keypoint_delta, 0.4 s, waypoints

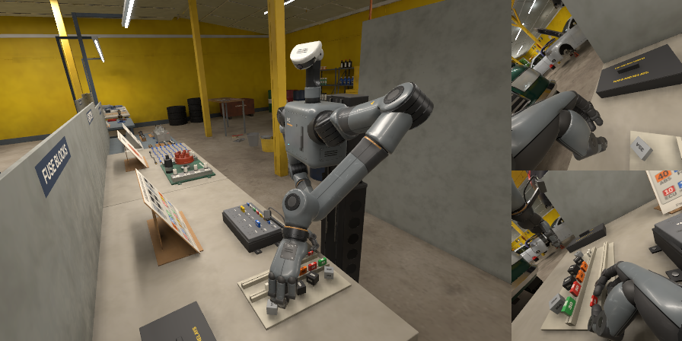R 150 598 775, 39 44 -81, -92 15 -36, 5, tips 17 29 108, 25 59 109, 6 44 68, -13 42 60. L 32 504 509, -1 100 0, 40 0 91, 20, tips 16 -28 124, 25 -65 125, 6 -65 125, -13 -41 67. Base. Camera 626, -2 33 94, 100 6 0

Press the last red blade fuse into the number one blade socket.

R500503501495500498504499501t501503499i500497499m500500501r500500500 L500500500502500504498500496t500500500i500499501m500500501r500500500
